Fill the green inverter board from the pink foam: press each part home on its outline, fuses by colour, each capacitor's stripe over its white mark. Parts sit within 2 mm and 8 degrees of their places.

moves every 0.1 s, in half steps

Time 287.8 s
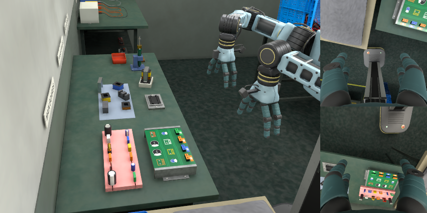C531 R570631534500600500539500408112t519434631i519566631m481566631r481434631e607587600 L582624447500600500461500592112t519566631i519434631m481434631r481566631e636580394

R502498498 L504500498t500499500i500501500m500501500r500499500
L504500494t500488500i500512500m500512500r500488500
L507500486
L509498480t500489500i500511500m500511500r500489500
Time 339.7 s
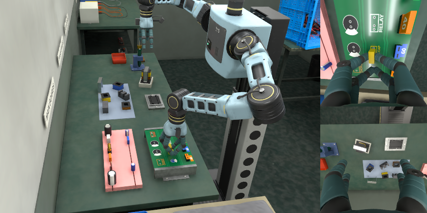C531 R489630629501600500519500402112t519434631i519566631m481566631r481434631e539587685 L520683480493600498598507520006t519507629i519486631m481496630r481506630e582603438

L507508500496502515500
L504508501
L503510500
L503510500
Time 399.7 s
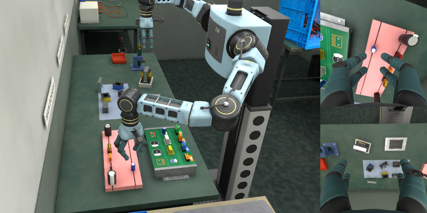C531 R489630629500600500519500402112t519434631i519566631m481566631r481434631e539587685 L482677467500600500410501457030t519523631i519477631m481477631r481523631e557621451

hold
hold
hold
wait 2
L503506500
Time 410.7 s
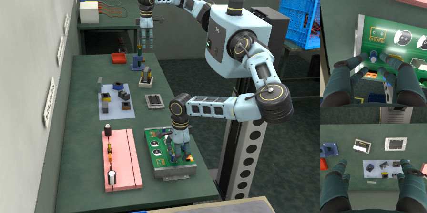C531 R489630629500600500519500402112t519434631i519566631m481566631r481434631e539587685 L524683473500600499466501594024t519520631i519480631m481480631r481520631e587603438

L450464483500548500500
L426462475500566500500
L412466471500580500500
L400470470500590500500
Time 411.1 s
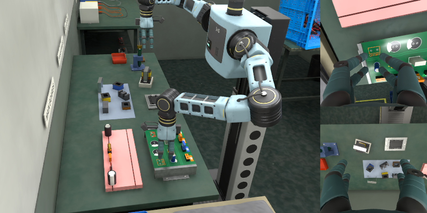C531 R489630629500600500519500402112t519434631i519566631m481566631r481434631e539587685 L511677468500600499507501600024t519520631i519480631m481480631r481520631e581607439

L396474469500594500500
L391478469500594500500
L391482469500594500500
L387488471499594502500
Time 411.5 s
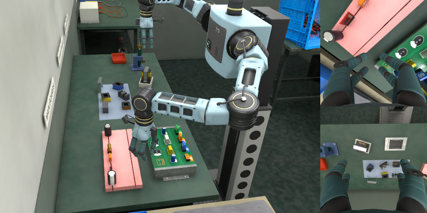C531 R489630629500600500519500402112t519434631i519566631m481566631r481434631e539587685 L491673463501600500560499580024t519520631i519480631m481480631r481520631e567613443

L389494472500594503500
L394500475499588502500
L403504480499580502500
L418510483498566503500
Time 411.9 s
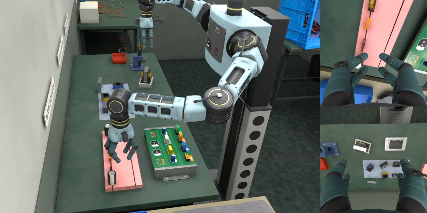C531 R489630629500600500519500402112t519434631i519566631m481566631r481434631e539587685 L473673459501600501592499539024t519520631i519480631m481480631r481520631e550615451

L435516487498552503500
L460520490498536503500
L479520494498520503500
L492514497
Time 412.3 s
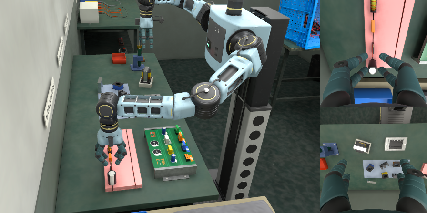C531 R489630629500600500519500402112t519434631i519566631m481566631r481434631e539587686 L465677457500600500598500519024t519520631i519480631m481480631r481520631e542614458

L498506499499502502500
hold
hold
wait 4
L501506498500502500500t500499500i500503499m500503499r500496499
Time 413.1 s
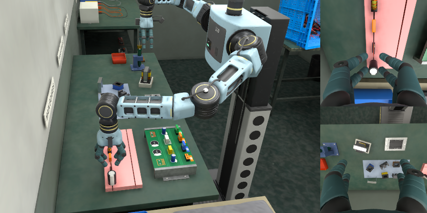C531 R489630629501600500519500402112t519434631i519566631m481566631r481434631e539587685 L465677457500600500598500519024t519520631i519480631m481480631r481520631e541615458

L500514500t500494498i500511496m500511496r500488496
L500526500500502500500t500498500i500504499m500504499r500495499
L502536501500502500500t500493498i500511496m500511496r500489496
L502542501t500500501i500500501m500500501r500501501
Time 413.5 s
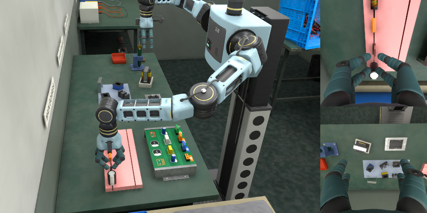C531 R489630629501600500519500402112t519434631i519566631m481566631r481434631e539587685 L464682457500600500598500518010t519515629i519488628m481488628r481510629e541616460

L503544500t500502501i500495502m500495502r500506502
L503536500
L503526500
L503514500
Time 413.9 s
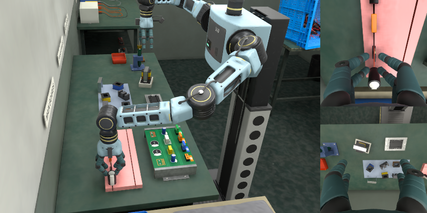C531 R489630629501600500519500402112t519434631i519566631m481566631r481434631e539587685 L465689457500600500598500517019t519518631i519483631m481483631r481517631e540618462

hold
hold
hold
L502502501t500496500i500504500m500504500r500495500
L502504501
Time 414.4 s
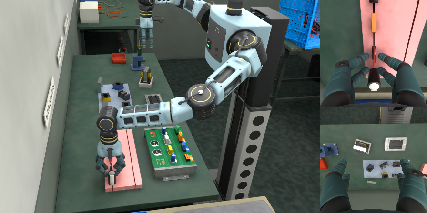C531 R489630629500600500519500402112t519434631i519566631m481566631r481434631e539587685 L465689457500600500598500517017t519516631i519483631m481483631r481516631e540618462

L503506500t500496500i500504500m500504500r500495500
L503504500t500496500i500504500m500504500r500495500
Lt500496500i500504500m500504500r500495500
Lt500496500i500504500m500504500r500495500
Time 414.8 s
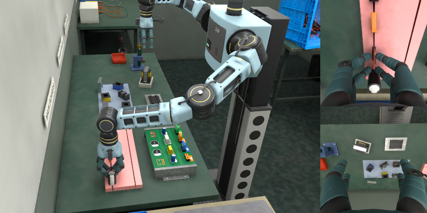C531 R489630629501600500519500402112t519434631i519566631m481566631r481434631e539587685 L465690457500600500598500517007t519511631i519488631m481488631r481510631e539619463

Lt500496500i500504500m500504500r500495500
Lt500496500i500504500m500504500r500495500
L502496501t500496500i500504500m500504500r500496500
L503490500t500496500i500504500m500504500
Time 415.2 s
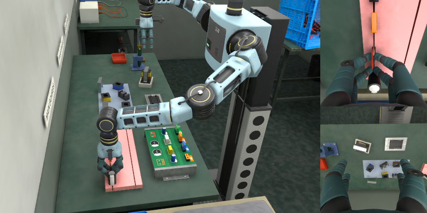C531 R489630629501600500519500402112t519434631i519566631m481566631r481434631e539587685 L464690457500600500598500517000t519507631i519491631m481492631r481506631e539619463

L503482500t500499500i500501500m500501500
L504474501t500493496i500512494m500511494r500488493
L504472501t500486492i500523487m500521487r500477486
L503474500t500482489i500529481m500528482r500471480
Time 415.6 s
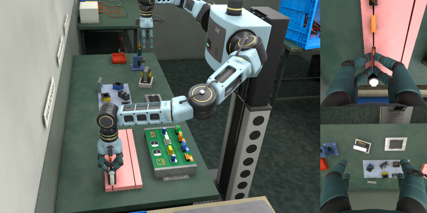C531 R489630629501600500519500402112t519434631i519566631m481566631r481434631e539587685 L465686457500600500598500517000t519505630i519493631m481494630r481504630e540617461

L502482501r500473482
hold
Lt500484491r500473482
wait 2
L510494510
